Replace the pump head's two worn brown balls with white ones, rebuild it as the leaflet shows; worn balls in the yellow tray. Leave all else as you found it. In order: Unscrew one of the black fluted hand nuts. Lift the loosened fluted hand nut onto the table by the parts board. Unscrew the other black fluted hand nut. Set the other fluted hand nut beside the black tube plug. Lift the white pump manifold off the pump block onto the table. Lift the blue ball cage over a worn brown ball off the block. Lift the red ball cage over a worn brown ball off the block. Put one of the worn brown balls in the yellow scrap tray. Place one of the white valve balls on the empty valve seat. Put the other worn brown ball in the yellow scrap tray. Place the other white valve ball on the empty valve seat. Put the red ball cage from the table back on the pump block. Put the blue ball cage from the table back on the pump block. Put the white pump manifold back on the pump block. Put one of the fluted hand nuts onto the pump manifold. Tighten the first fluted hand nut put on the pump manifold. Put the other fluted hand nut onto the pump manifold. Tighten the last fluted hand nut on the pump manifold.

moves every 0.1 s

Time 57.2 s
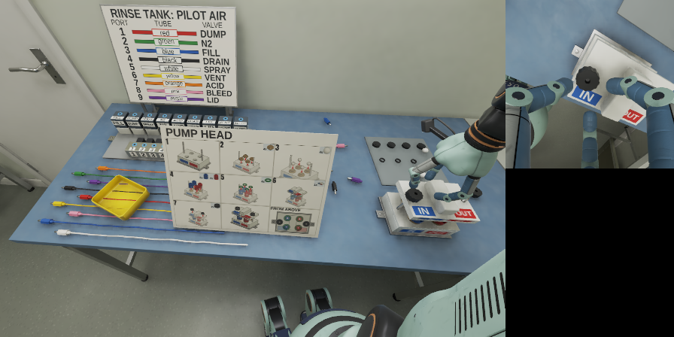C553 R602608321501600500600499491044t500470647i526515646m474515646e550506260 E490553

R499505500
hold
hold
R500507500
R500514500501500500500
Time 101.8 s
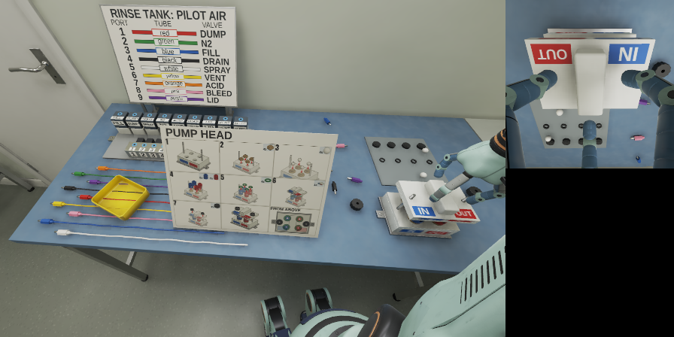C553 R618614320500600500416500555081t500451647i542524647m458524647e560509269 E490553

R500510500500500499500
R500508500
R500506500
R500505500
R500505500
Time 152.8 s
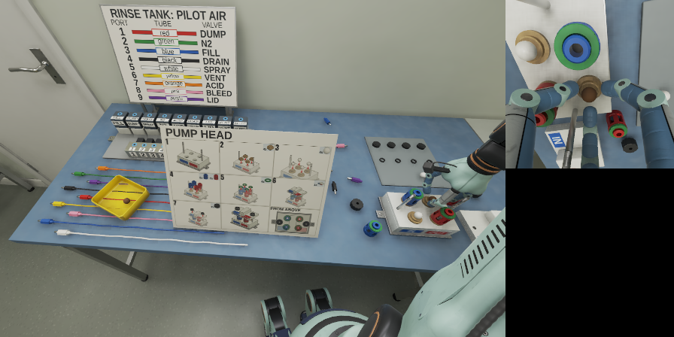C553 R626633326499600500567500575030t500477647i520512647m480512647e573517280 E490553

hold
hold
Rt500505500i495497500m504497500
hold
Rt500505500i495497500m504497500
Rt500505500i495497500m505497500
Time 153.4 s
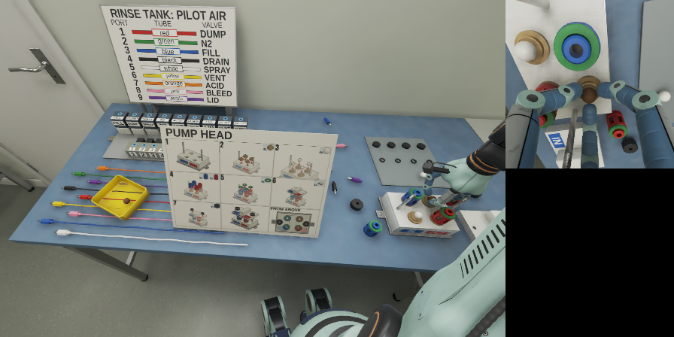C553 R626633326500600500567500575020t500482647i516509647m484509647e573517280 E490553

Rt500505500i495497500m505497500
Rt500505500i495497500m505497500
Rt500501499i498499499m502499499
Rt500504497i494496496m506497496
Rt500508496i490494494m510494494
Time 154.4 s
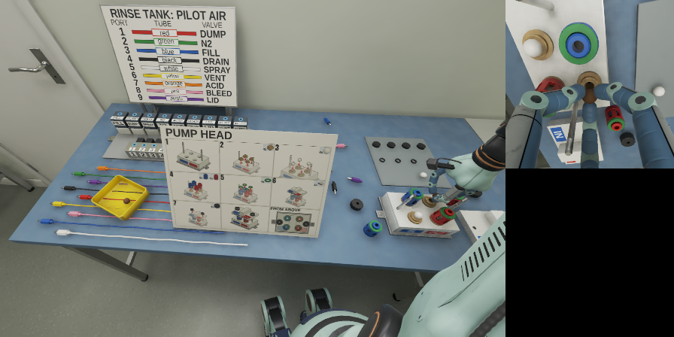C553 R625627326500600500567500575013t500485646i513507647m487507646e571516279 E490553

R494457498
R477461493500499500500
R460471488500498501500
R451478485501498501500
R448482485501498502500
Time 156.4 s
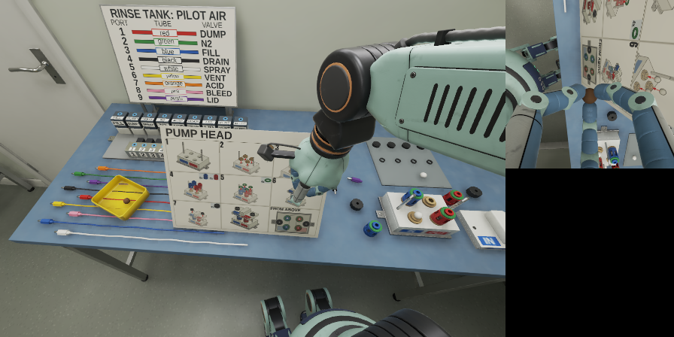C553 R518593308493600506554499584013t500485646i513507647m487507646e557505226 E490553

R442497504500498503500
R441497506500498503500
R443498507501498502500
R443499508501497502500
R442500509m510493494
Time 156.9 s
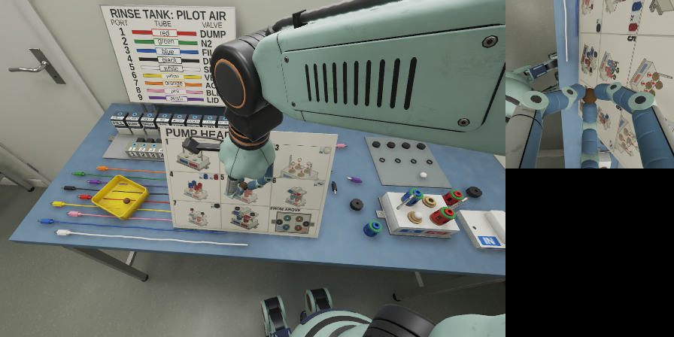C553 R488592311491599507551499586013t500485646i513507647m487507646e554504245 E490553

R442501511501498503500
R442501511501498503500
R442502512501498502500
R442504513501498502500
R443506514501498502500
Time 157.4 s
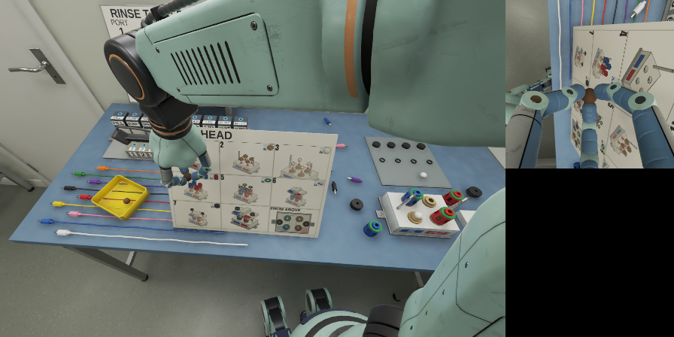C553 R457593317489599508548498588013t500485646i512507646m487507646e536507262 E490553

R444506514501498502500
R444508514501497502500
R444510515
R444512516501498502500
R445514516502498502500
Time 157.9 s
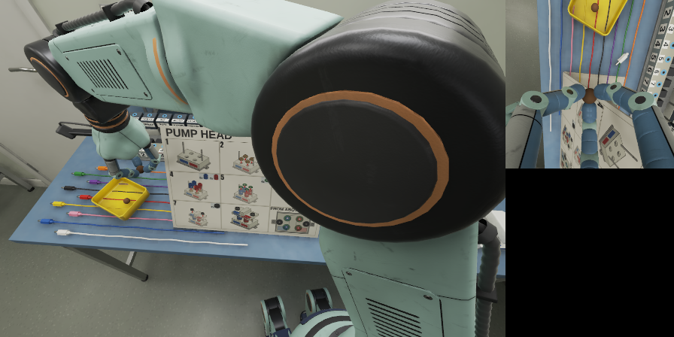C553 R427598324487599509544498590013t500485646i512507646m487507646e512518274 E490553

R447517515502498502500
R446520516501498502500
R448525516501498502500
R452530515
R457536513502498501500
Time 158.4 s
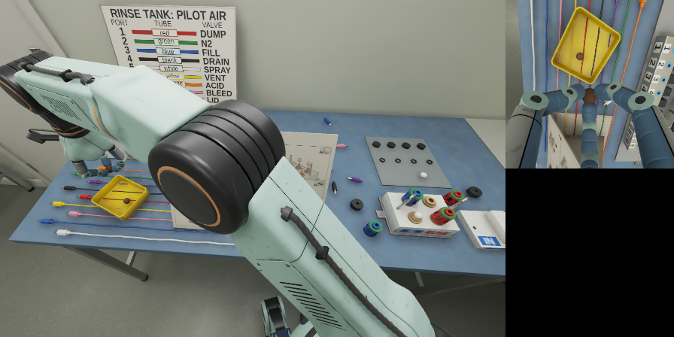C553 R401610332485598509542498591013t500485646i512507646m487507646e488540282 E490553

R463544511
R475548508
R486549505
R494539502
R498527501
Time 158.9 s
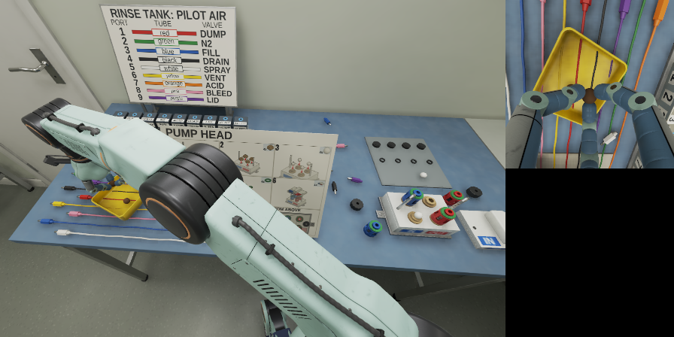C553 R392632335485598510541497591013t500485646i512507646m487507646e477560286 E490553

R499515500500500501500
R500508500
hold
R500501500
hold
hold
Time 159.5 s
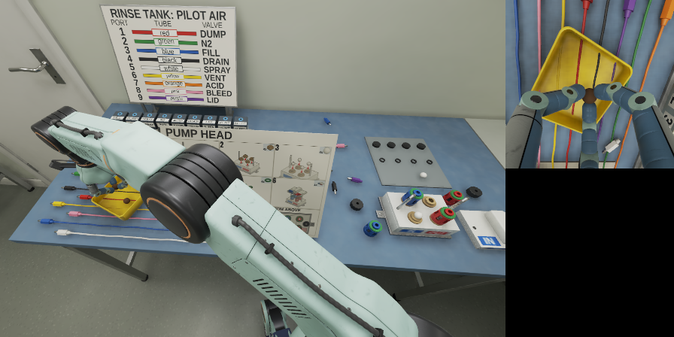C553 R391636335484598510541497591013t500485646i512507646m487507646e477560286 E490553

R500510502500502501500
R500519503499505501500
R499521503
R499518501
R500514500
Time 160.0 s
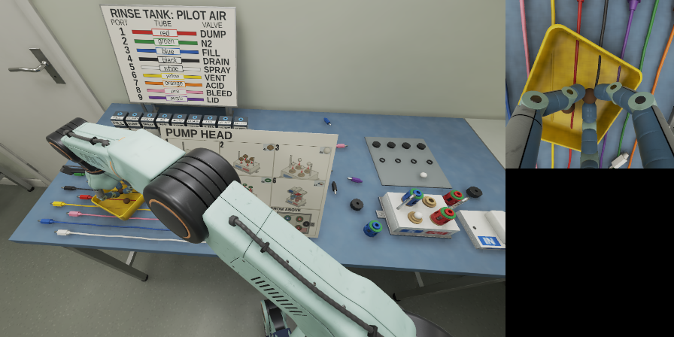C553 R391644335484598510545498589013t500485646i512507646m487507646e476564287 E490553

R500509500t500509496i490493494m510494495
hold
R500501500
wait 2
Rt500505498i495497497m505497497
Rt500499500i499500500m501500500
Rt500498500i502501500m498501500
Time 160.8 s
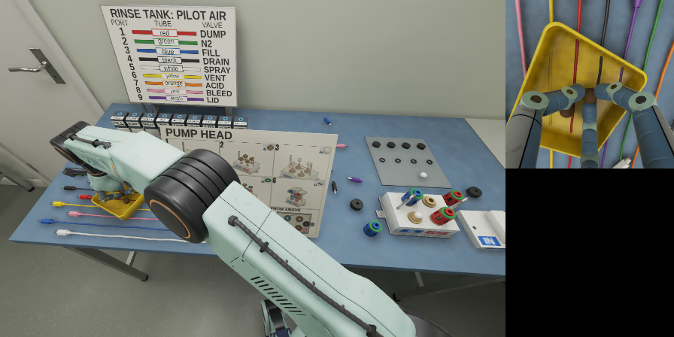C553 R391646336484598510545498589014t500485647i513507647m487508647e476564288 E490553

Rt500496500i504502500m496502500
Rt500496500m496502500
Ri504502500m497502500
Rt500498500
Rt500499500
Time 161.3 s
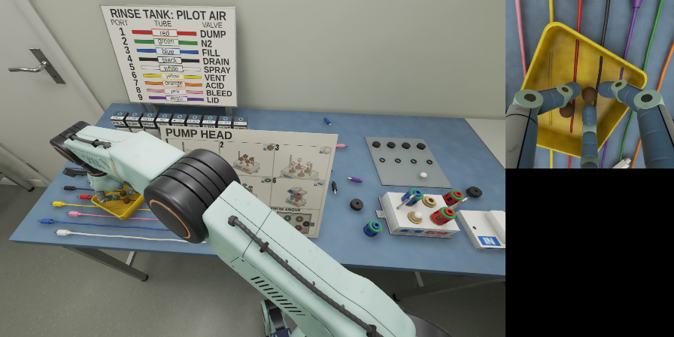C553 R391646336484598510545498589024t500480647i518510647m482510647e476564288 E490553

R500494500
R500483500
R501468499
R502455499
R507448498
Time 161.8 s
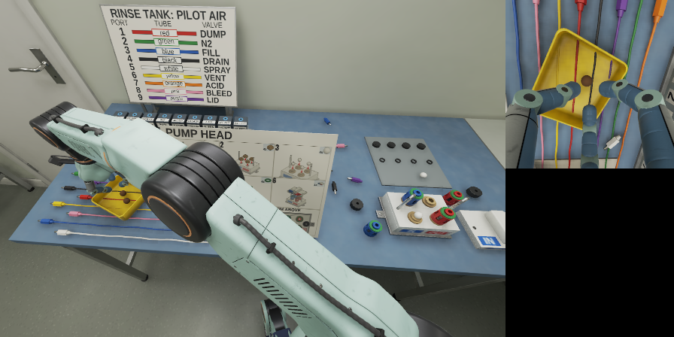C553 R392630335483598510545498589025t500479647i518510647m482510647e477559286 E490553

R516447496
R526451493
R534455490499501499500
R540461489
R544467488499500498500
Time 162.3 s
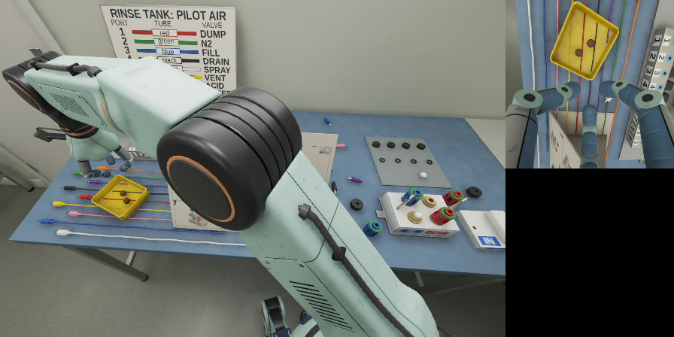C553 R408606331484598510545498589025t500479647i518510647m482510647e492537282 E490553

R547471487
R549474486
R550478487499500498500
R552480487498500498500
R552482488498500498500
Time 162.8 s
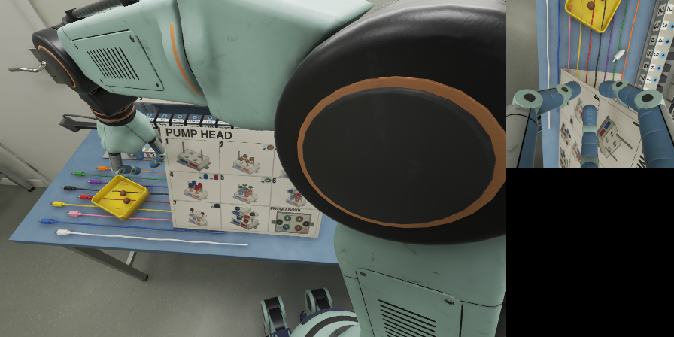C553 R436593324485599509545499589025t500479647i518510647m482510647e515517273 E490553

R553484488
R553486489499500498500
R554486489499500498500
R554488490499500498500
R556490492499500498500
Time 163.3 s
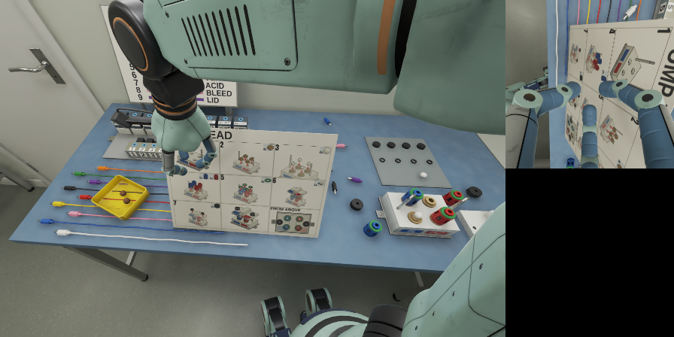C553 R462586319487599508545499589025t500479647i518510647m482510647e538507261 E490553

R556491493499500498500
R555492494499500498500
R556493495499500497500
R556494496
R556495498499500498500
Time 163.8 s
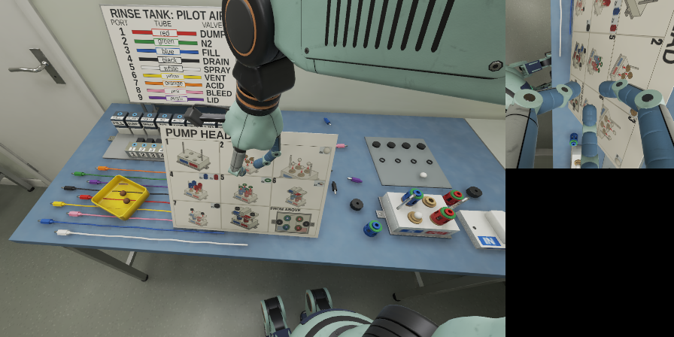C553 R496581316489599507545499589025t500479647i518510647m482510647e554504244 E490553

R556495500499500498500
R556497502499500498500
R556498504499500497500
R555499506
R556500507499500498500
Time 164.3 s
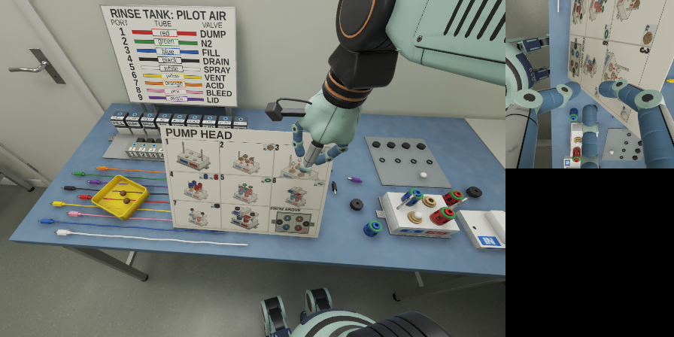C553 R526580318491599505545499589025t500479647i518510647m482510647e552504231 E490553

R557501509499500498500
R557501511499500497500
R556503512
R555504514
R556505515500500497500
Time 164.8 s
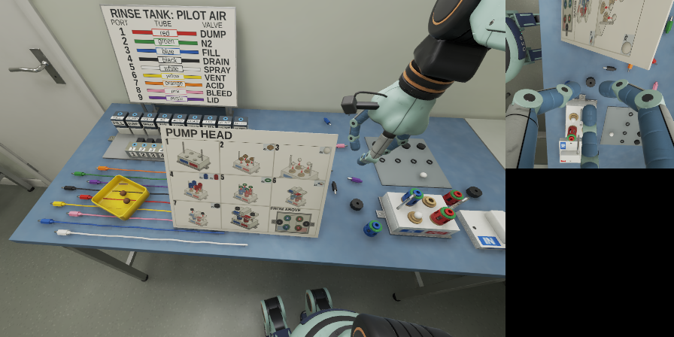C553 R556581324492600504545500589025t500479647i518510647m482510647e542504236 E490553

R556506517499500497500
R556507518
R555509519500501497500
R554510520500500497500
R553511521499500498500
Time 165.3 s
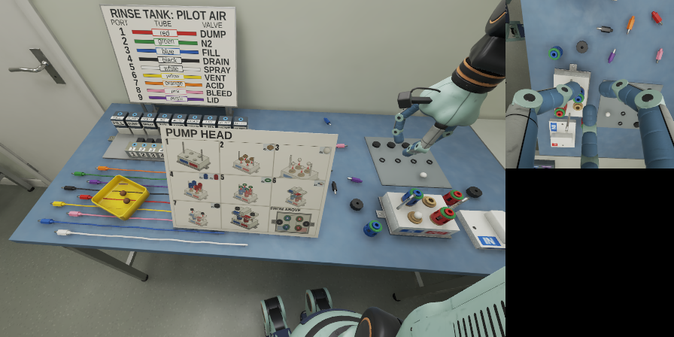C553 R585585333495600503545500589025t500479647i518510647m482510647e546505254 E490553

R554513522499500498500
R553515522
R552517522500500498500
R552519523500500497500
R551522524
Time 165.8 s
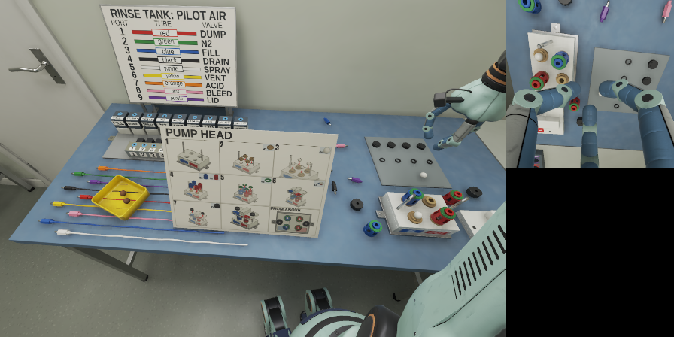C553 R610593344497600501545500589025t500479647i518510647m482510647e561511274 E490553

R549525523500500498500
R547529522
R544533521500500498500
R539538520
R534544517
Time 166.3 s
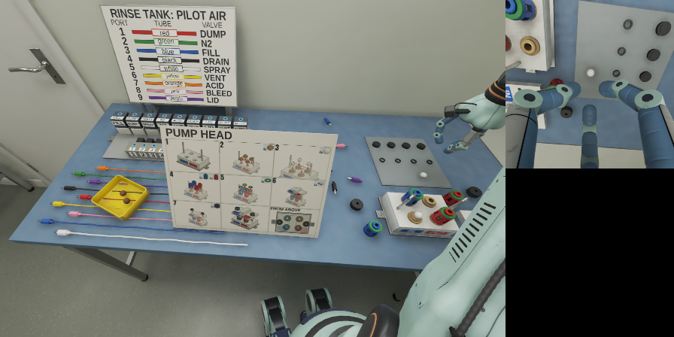C553 R635611356499600500545501589025t500479647i518510647m482510647e579525291 E490553

R526548513
R517551508
R508545505
R503533502
R501520501
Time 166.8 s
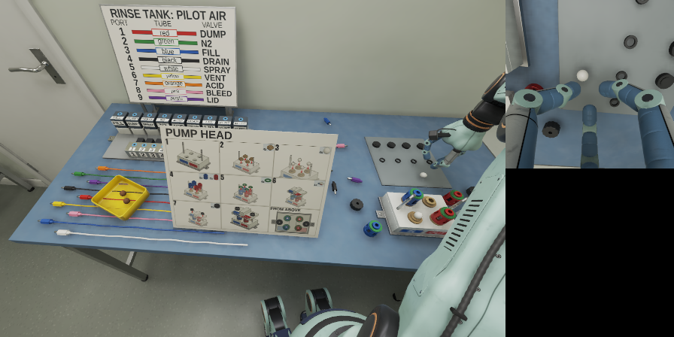C553 R641633359499600500545500589025t500479647i518510647m482510647e587536299 E490553

R500511500500500499500
R500506500
hold
hold
hold
R500508495t500498500i502501500m498501500
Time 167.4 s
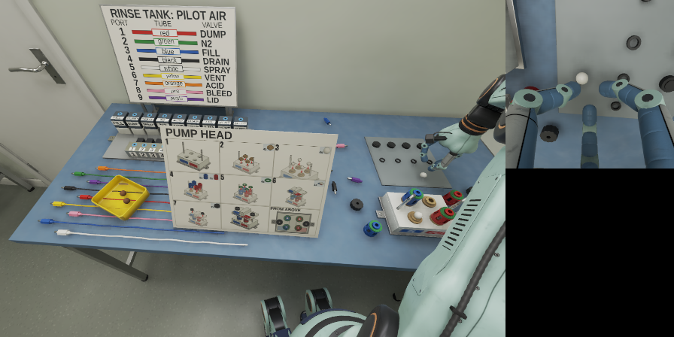C553 R641635359500600500545500589025t500479647i518510647m482510647e587537299 E490553

R499516491
R500520493t500498500
R500521497m499501500
R500518499
R500512500
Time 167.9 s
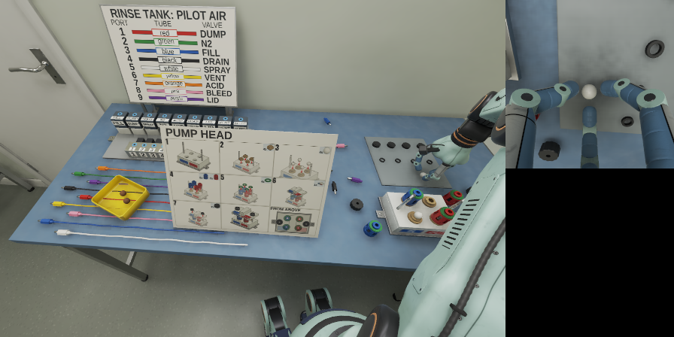C553 R641645356500600500545500589030t500477647i520511647m480511647e589539300 E490553

hold
hold
R500500500
hold
Rt500505500i495498500m504497500
hold
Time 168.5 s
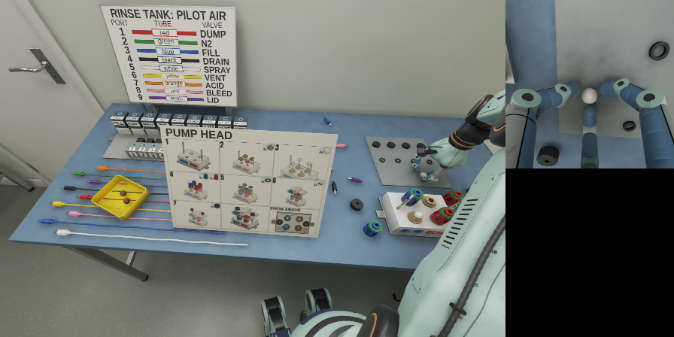C553 R641646356500600500545500590026t500479647i519511647m481511647e589540301 E490553

Rt500505500i495498500m505497500
Rt500505500i495497500m505497500
Rt500505500i495497500m505498500
Rt500505500i495497500m505498500
Rt500502499i497498498m503499498
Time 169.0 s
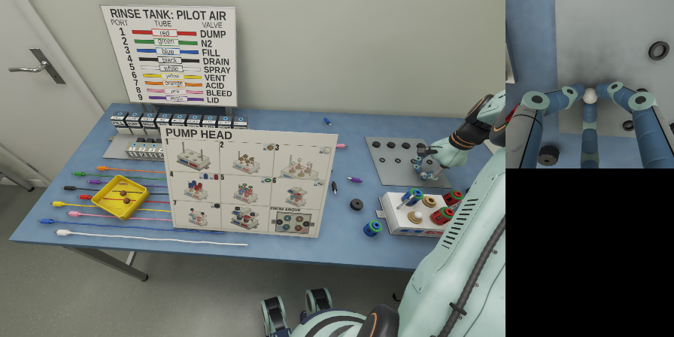C553 R641646356500600500545500589015t500485647i514508648m486508648e589540301 E490553

Rt500505497i493496496m507496496
Rt500508495i489493493m511493493
Ri488493493
R500498500
R500491499
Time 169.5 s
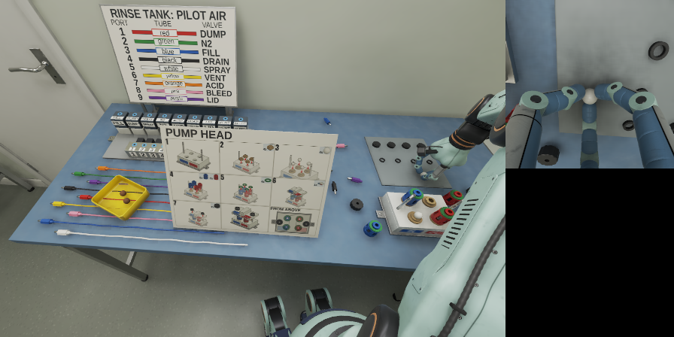C553 R641645356500600500545500590014t500485646i513508646m487507646e589539301 E490553

R498483497500501500500i489494494
R492476485500504500500
R485471473500507500500
R480470463500509500500
R477473459500510500500
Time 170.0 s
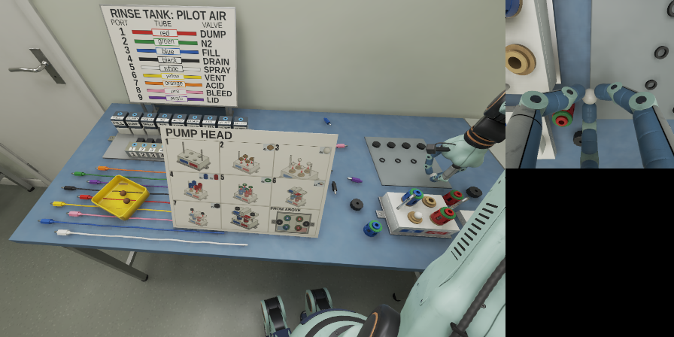C553 R635631344501600501554499584014t500485646i513508646m487507646e581527291 E490553

R477477458499511501500
R478480460499510501500
R484485470499508501500
R489490480499505501500
R494496488499503500500
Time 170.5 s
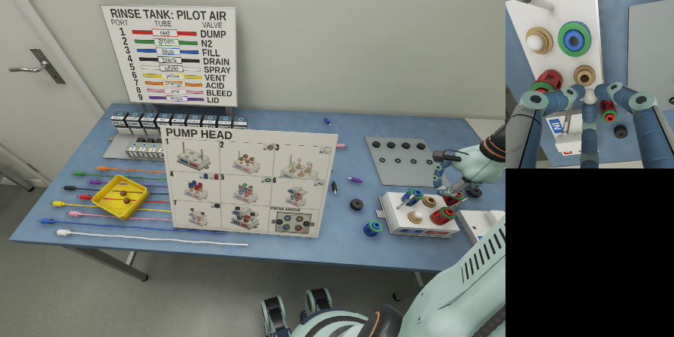C553 R626623327500600501566499576014t500485646i513508646m487507646e570515278 E490553

R497498494499502500500
R498499497
hold
hold
hold
R502509501
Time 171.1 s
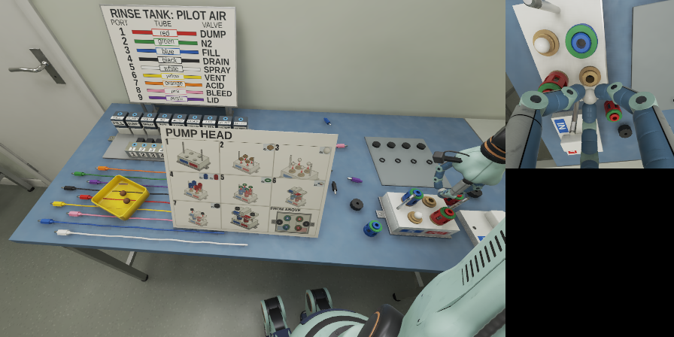C553 R625623326500600500567500575014t500485646i513508646m487507646e569514277 E490553

R503519501
R502521500
R501518500
R499513500
R499509500
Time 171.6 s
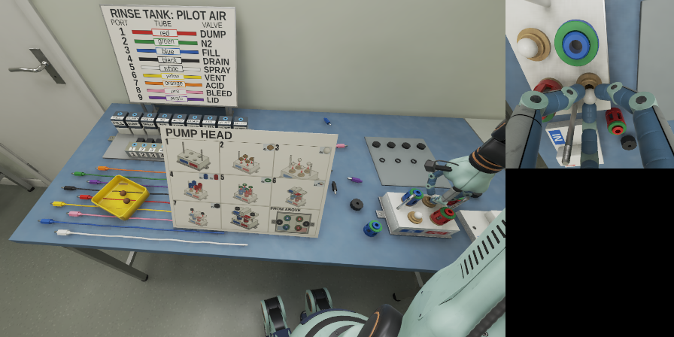C553 R626632326500600500566500575014t500485646i513508646m487507646e572517280 E490553

R500504500
hold
hold
R500500500t500506498i492495496m508496496
Rt500502499i497498499m503498499
Rt500499500i501501500m499501500
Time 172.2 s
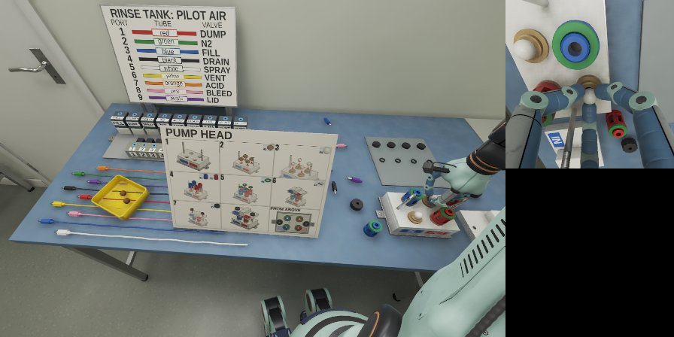C553 R626633326500600500566500575014t500485647i513508647m487507646e573517281 E490553

Rt500497500i503502500m497502500
Rt500495500i504503500m496503500
Rt500483500i515508500m486509500
Rt500486500i512507500m488507500
hold
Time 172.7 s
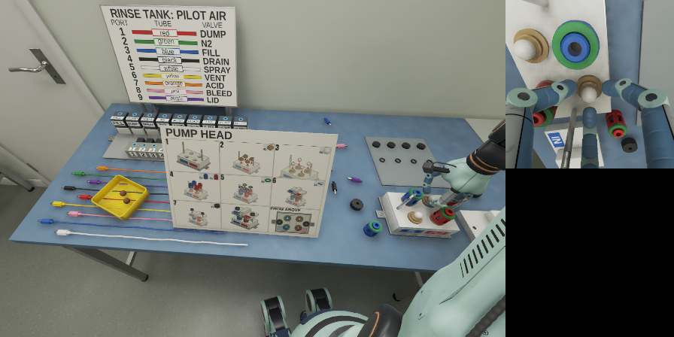C553 R626633326500600500566500575040t500471647i524514647m476514647e573517281 E490553

hold
hold
R500498500
R500489500
R502478501
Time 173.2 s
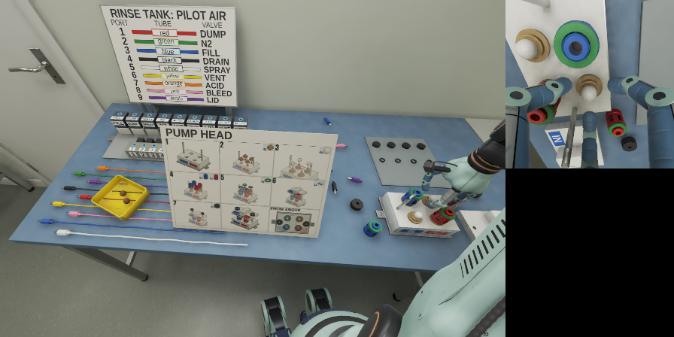C553 R626631326500600500566500575047t500468647i527516647m473516647e572516280 E490553

R513471507
R527469514
R539478519
R545491521
R544508513500501500500
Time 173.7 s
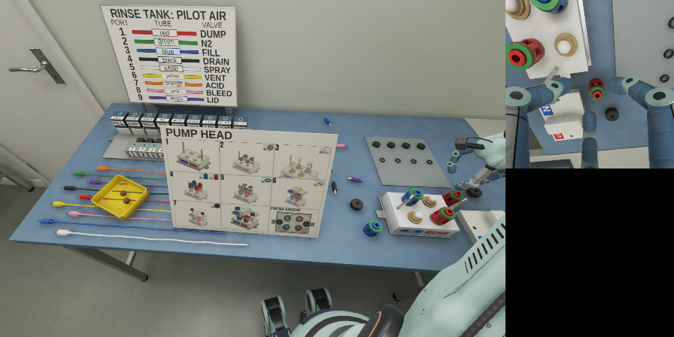C553 R641619334500600500567500575047t500468647i527516647m473516647e579520283 E490553

R539521505
R524526498501501499500
R510523496
R502517496
R500510499
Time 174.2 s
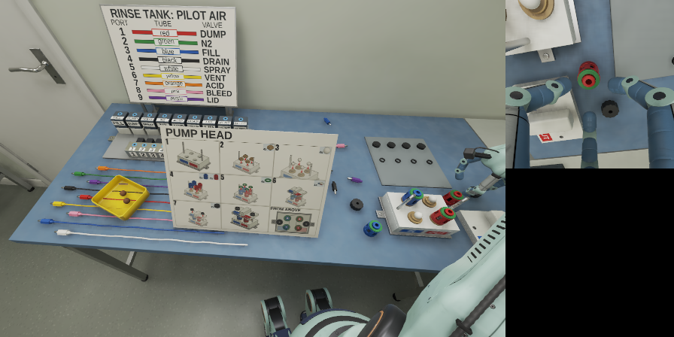C553 R653630334500600500568500574047t500468647i527516647m473516647e589528287 E490553

hold
R500501500
hold
hold
R500509499
R500518499
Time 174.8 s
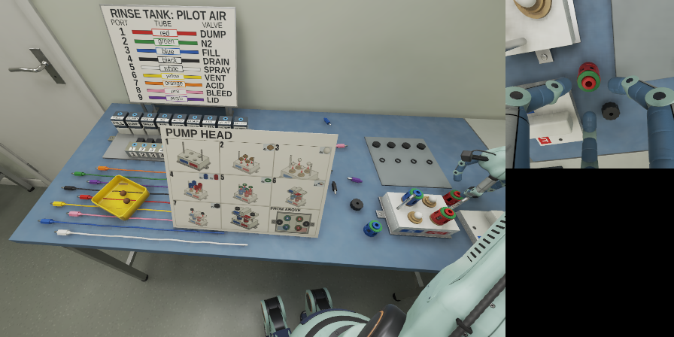C553 R653632334500600500568500574047t500468647i527516647m473516647e590529288 E490553

R500522500
R500521500
R500516500
R500511500499500500500
hold
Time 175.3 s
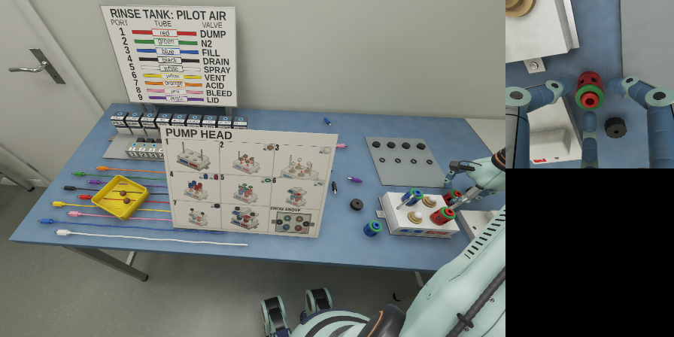C553 R653642334500600500568500574047t500468647i527516647m473516647e592532290 E490553

hold
R500500500
hold
Rt500505500i496497500m504498500
hold
Rt500505500i496497500m504498500
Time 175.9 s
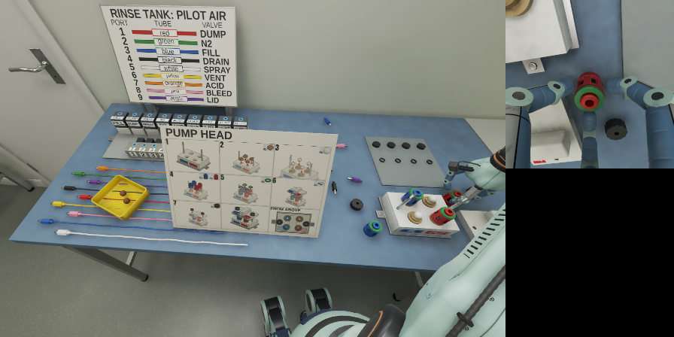C553 R653642334500600499568500574041t500472647i525514647m475514647e592532290 E490553

Rt500505500i495497500m504498500
Rt500505500i495498500m504498500
Rt500505500i495498500m504498500
Rt500501500i499500500m504498500
Rt500503499i496497498m504498499
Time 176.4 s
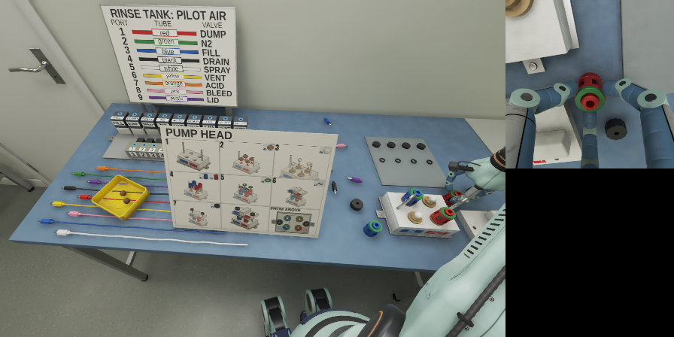C553 R653642334500600499568500574033t500476647i521513647m478513647e592532290 E490553

Rt500506497i491494496m508495496
hold
R500499500
R499491500
R498481501m507496497
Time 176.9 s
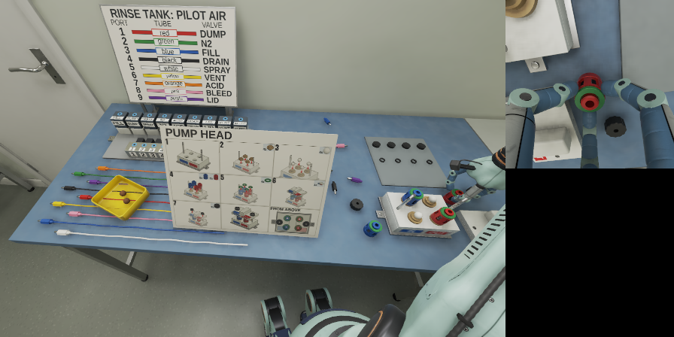C553 R652639334500600499568500574031t500477646i520511647m479512646e592532290 E490553

R493468505
R485459507
R473459501
R463463492
R459470484
